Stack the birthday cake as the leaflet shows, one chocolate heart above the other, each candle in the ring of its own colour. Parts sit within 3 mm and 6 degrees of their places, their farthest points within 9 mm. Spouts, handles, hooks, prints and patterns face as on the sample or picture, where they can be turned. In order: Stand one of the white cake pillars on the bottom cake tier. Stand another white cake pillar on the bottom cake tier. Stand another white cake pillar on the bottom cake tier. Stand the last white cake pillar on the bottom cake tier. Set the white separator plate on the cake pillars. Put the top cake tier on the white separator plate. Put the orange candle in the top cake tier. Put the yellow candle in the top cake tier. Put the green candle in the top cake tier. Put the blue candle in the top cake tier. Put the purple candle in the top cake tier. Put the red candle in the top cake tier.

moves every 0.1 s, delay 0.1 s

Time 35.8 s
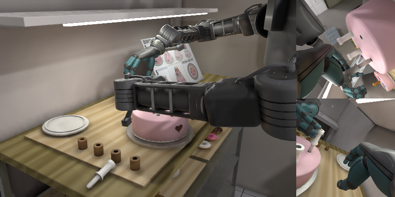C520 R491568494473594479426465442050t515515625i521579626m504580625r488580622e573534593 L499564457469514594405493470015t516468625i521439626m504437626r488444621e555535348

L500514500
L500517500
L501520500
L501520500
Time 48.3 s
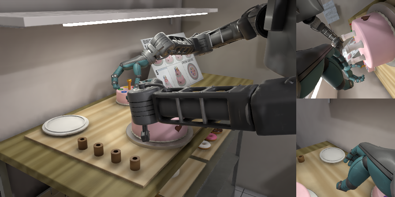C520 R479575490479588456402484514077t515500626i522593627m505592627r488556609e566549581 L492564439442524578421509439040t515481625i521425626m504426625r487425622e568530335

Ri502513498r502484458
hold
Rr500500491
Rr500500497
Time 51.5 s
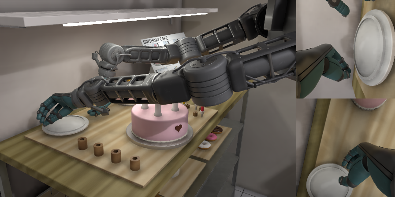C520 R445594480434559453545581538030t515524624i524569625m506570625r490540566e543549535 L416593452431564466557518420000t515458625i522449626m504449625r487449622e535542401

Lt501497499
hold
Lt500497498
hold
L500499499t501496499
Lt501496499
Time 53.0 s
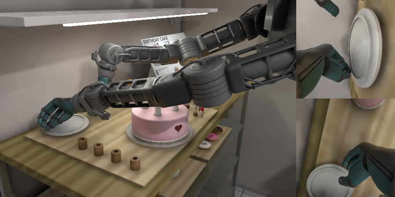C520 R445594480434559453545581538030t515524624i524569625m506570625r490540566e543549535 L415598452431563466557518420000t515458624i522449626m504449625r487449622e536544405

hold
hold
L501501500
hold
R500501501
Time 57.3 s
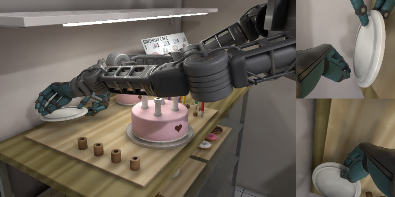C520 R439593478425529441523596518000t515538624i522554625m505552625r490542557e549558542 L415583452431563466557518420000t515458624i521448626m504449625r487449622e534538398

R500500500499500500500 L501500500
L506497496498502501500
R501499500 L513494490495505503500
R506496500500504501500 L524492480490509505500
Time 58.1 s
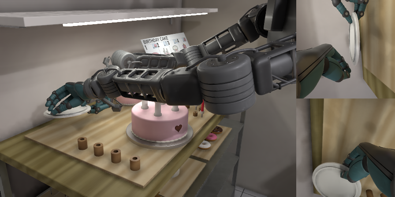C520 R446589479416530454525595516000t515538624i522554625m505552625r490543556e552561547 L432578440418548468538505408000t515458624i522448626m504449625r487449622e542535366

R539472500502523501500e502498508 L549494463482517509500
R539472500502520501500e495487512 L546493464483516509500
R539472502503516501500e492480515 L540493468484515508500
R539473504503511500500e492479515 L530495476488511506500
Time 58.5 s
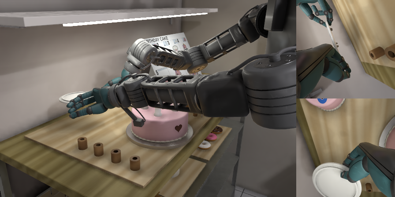C520 R464576480406529485528595510000t515538624i522554625m505552625r490543555e551558552 L453574424406528481514482403000t515458624i522448626m504449625r487449622e556529344

R539473504503507500500e493476517 L520497484492507504500
R539474505503501500500e496479519 L510499492496504502500
R540475506504497500500t501529486e498477523 Li499503499
R541480506504492500500e503481525
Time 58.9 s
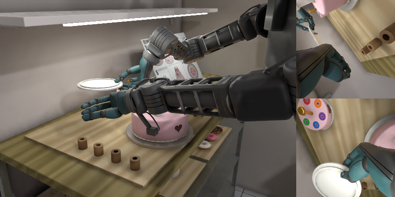C520 R481565482405529489528595514000t515538624i522554625m505552625r490543555e550549560 L459573420404523486508475403000t515458624i522448626m504449625r487449622e562527339

R538483506503490501500
R530489505502490500500
R521493503502493500500
R510497501501496500500
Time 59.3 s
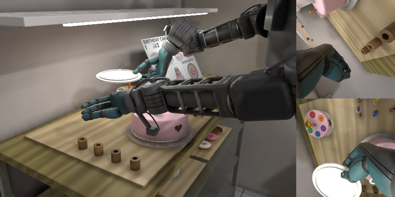C520 R493560484407529479525595519000t514538624i522554625m505552625r490543555e553546568 L459573420404523486508475403000t515458624i521448626m504449625r487449622e562527339

R503499500
hold
hold
B496502500
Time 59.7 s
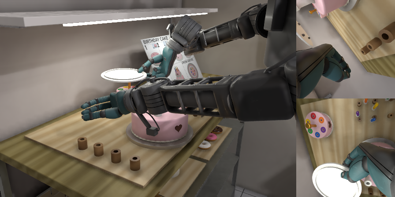C520 R495560484407529477525595521000t514538624i522554625m505552625r490543555e553546568 L458573420404523486508475403000t515458624i521448626m504449625r487449622e562527339

B487508500
B473516500
B461522500
B453527500
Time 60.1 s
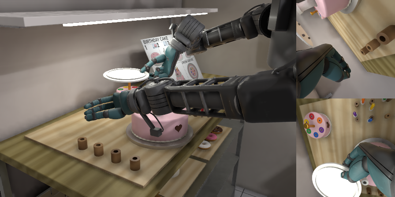C520 R501559480407529477525595521000t514538624i522554625m505552625r490543555e562546562 L465573416404523486508475403000t514458624i521448626m504449625r487449622e571527334

B450529500
B453528500
B461524500
B472516500
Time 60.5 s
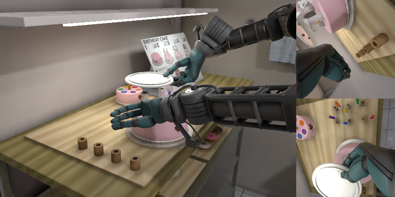C520 R521560467407530477525595521000t514538624i522554625m505552625r490543555e581546550 L485574403404523486508475403000t514458624i521448626m504449625r487449622e590527321

B486507500
hold
hold
Rt500529487
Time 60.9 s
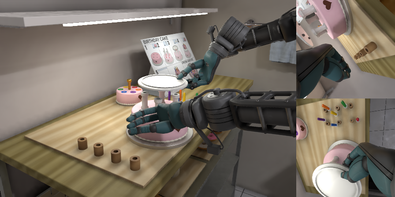C520 R526560464407529477525595521000t514538624i522554625m505552625r490543555e585546548 L490573400404523486508475403000t514458624i521448626m504449625r487449622e593527319

hold
Li500503499
hold
hold
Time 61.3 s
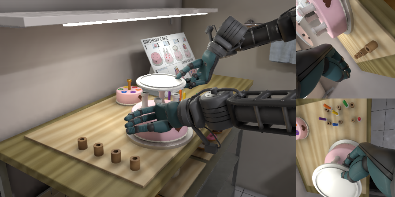C520 R526560464407529477525595521000t514538624i522554625m505552625r490543555e585546548 L490573401404523486508475403000t515458624i521448626m504449625r487449622e593527320

hold
R500502498499501499500
R500505497498503499500
R500508495497504499500
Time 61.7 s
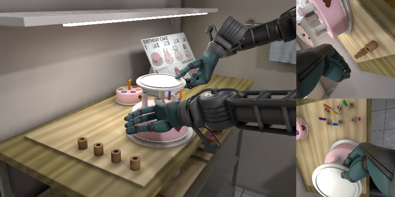C520 R526560464407530478526595520000t514538624i522554625m505552625r490543555e584546547 L490573401404523486508475403000t515458624i522448626m504449625r487449622e593527319

R501510495497504498500
R501510496498503498500
R500508499t501529486i499488495
R499507500
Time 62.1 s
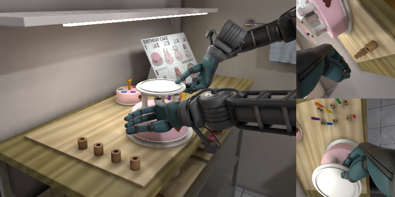C520 R526565462407532482529594515000t514538624i522554625m505552625r490543555e584549546 L490573400404523486508475403000t515458624i522448626m504449625r487449622e593527319

R499507501
R500508500
R500508500
R500506500
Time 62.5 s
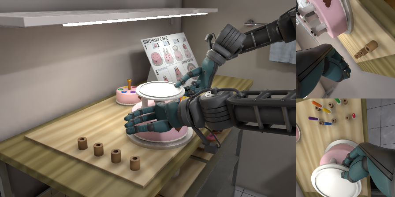C520 R526567462407532482529594515000t514538624i524554625m505552625r490543555e585550546 L490573401404523486508475403000t515458624i522448626m504449625r487449622e593527319

R500505499
hold
hold
hold
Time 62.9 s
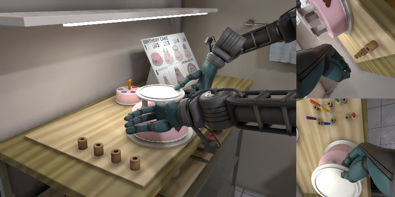C520 R526569462407532482529594515000t514538624i524554625m506552625r490543555e586550546 L490573401404523486508475403000t515458624i522448626m504449625r487449622e593527320

R501500500t500515495i499494498m500492496
Rt500499500i500499500m500499500
R501500500t500498500i500502500m500502500
Rt499496500i500504500m500504500
R501500500t499491499i500511500m499513499r500499503
R502500500t500478499i502525500m500519499r500499505
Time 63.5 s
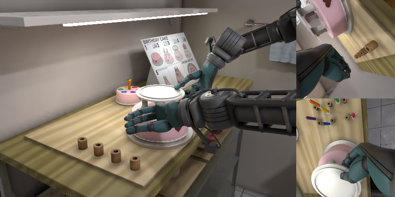C520 R526569462407532482529594515006t514534624i524557625m506555625r490543555e586550546 L490573400404523486508475403000t515458624i522448626m504449625r487449622e593527319

R507500501t501481500i499519500m500521500r500499505
R511500503t501488500i499513500r500499505
R515500505501499500500m501507501r500499505
R516500507502497500500i500501500r500499505
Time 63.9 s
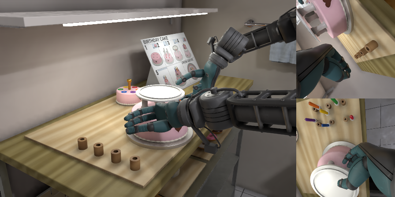C520 R530569463407531482529595515047t515516624i524578625m506577625r490542562e587551548 L490573400404523486508475403000t515458624i522448626m504449625r487449622e593527319

R510500511506493499500r500499503
R501499516511488499500r500499502
R493498521514482498500
R488497524516479498500
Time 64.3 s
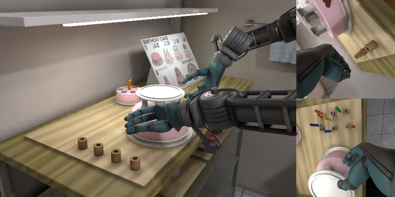C520 R533569468410535473527592529048t515515624i524578625m506578626r490540566e590546555 L490573400404523486508475403000t515458624i522448626m504449625r487449622e593527319

R487498526518478498500
R486498525518477498500
R486498524518477498500
R486498524518477498500
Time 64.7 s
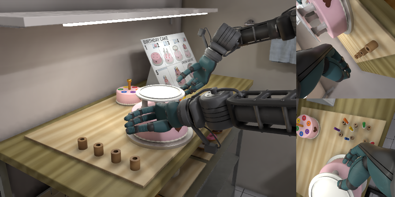C520 R527568478425548454513578561048t515515624i524578625m506578626r490540566e594538564 L490573400404523486508475403000t515458624i522448626m504449625r487449622e593527319

R486500524518478498500
R486502523518478498500
R486503523518477499500
R486503523518477499500
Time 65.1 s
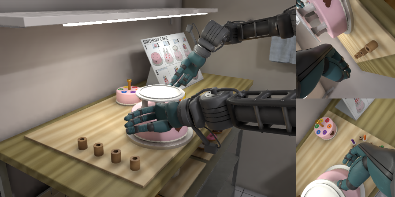C520 R522569487440561448494562578048t515515624i524578625m506578626r490540566e598532569 L490573400404523486508475403000t515458624i522448626m504449625r487449622e593527319

R485503523518477498500
R485503522518477498500
R486503522518477498500
R487503523518478498500
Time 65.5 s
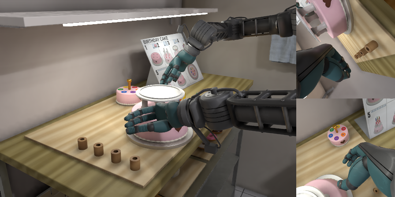C520 R516571497462577449464538585048t515515624i524578625m506578626r490540566e600528571 L490573400404523486508475403000t515458624i522448626m504449625r487449622e593527319

R487503524518478499500
R486503525518477499500
R487503527518477498500 Lt501496499i499504499
R487504528518477498500
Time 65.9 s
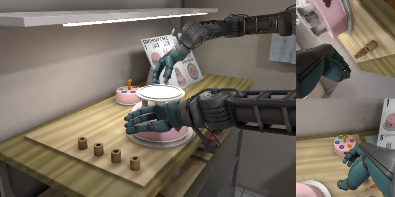C520 R512573507477588459441520578048t515515624i524578625m506578626r490540566e602525573 L490573400404523486508475403000t515458624i522448626m504449625r487449622e593527319

R488504528518478499500
R488504529518478499500 Li500503499
R488504529518477498500
R488504530518477498500
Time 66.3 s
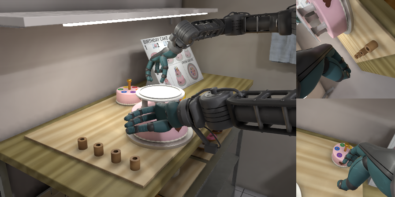C520 R507576521491598481417503555048t515515624i524578625m506578626r490540566e604523575 L490573401404523486508475403000t514458624i521449626m504449625r487449622e593527319

R486504530518478499500e502493502
R483504531517479499500
R474503531514482499500
R466503529512485499500
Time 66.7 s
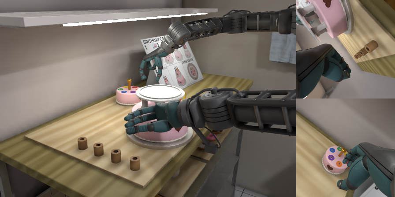C520 R501577533495600500405495530048t515515624i524578625m506578626r490540566e603521575 L490573401404523486508475403000t514458624i522449626m504449625r487449622e593527319

R459502523510488499500
R457501514508490500500
R465501504506493500500
R476501496504496500500
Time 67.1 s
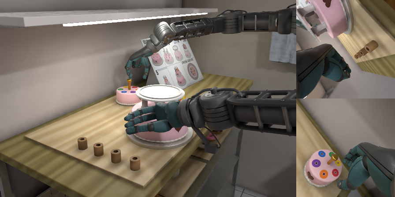C520 R484578542495599512401494514048t515515624i524578625m506578626r490540566e594522567 L490573401404523486508475403000t514458624i522449626m504449625r487449622e593527320

R488500495502498500500
R496500497
hold
hold
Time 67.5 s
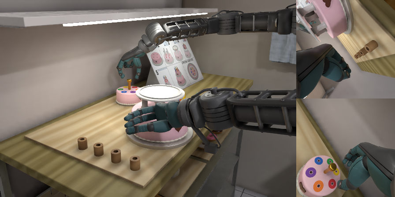C520 R480578541495599515401494511048t515515624i524578625m506578626r490540566e591522565 L490573401404523486508475403000t514458624i522449626m504449625r487449622e593527320

R501505494t500505500i500495500m500494500
R501510488500499500500
R500512484i500495500m500494500
R499510484t500504500i500495500m500494500
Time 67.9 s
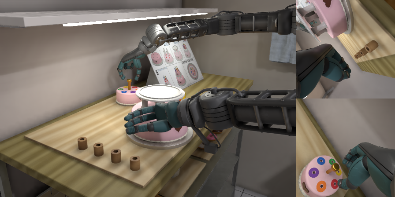C520 R480582537495599515401494510038t515520624i524574625m506573626r490540566e590523564 L490573401404523486508475403000t514458624i522449626m504449625r487449622e593527320

R498507487i500495500m500494500
R499505490t500503500i500495500m500494500
R499503495t500504500i500495500m500494500 Lt501497499
Rt500504500i500495500m500494500
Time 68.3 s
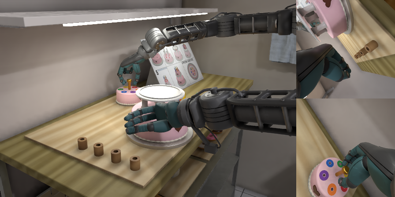C520 R480584532495599514401494510030t515522624i524569625m506567626r490540566e588524562 L490573401404523486508475403000t514458624i522449626m504449625r487449622e593527320

Rt500504500i500495500m500494499
Rt500504500i500495500m500494499
Rt500504500i500495500m500494500
Rt500504500i500495500
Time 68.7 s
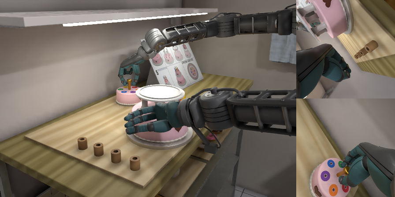C520 R480584532495599515401494510019t515527624i524563625m506559625r490540566e588524562 L490573401404523486508475403000t514458624i522449626m504449625r487449622e593527319

Rt500504500i500495500m500495500
Rt500505500i500495500m500495500
Rt500505500i500495500m500495500
Rt500505500i500494500
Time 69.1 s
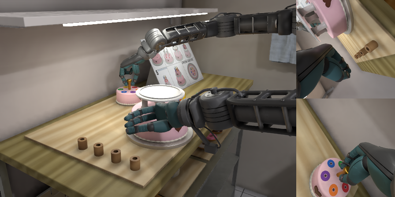C520 R480584532495599515401494510008t515532624i524557626m506553626r490540566e588524562 L490573401404523486508475403000t514458624i522449626m504449625r487449622e593527319

Rt499500500i500494500m500500499
Rt500502499i499499499m500498499r500500499
Ri499500499r500500498
R501498499
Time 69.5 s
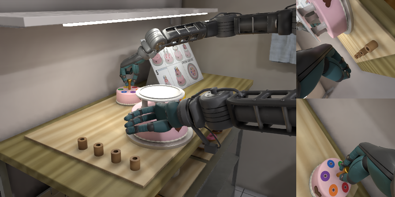C520 R480584532495599514401494510006t515532625i524554626m506552625r490540566e588524562 L490573400404523486508475403000t514458624i522449626m504449625r487449622e593527319

R503495498
R506493494
R511491490500501501500
R516488484
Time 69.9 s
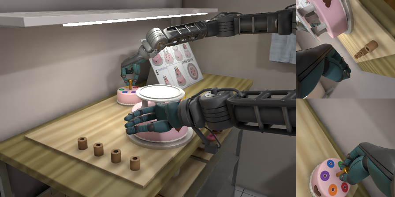C520 R482583531495599515401494510007t515532624i524555626m507552626r490540564e589523563 L490573400404523486508475403000t514458624i522449626m504449625r487449622e593527319

R520485479500502500500
R523482474500503500500
R524480471500504500500
R524477470500505500500
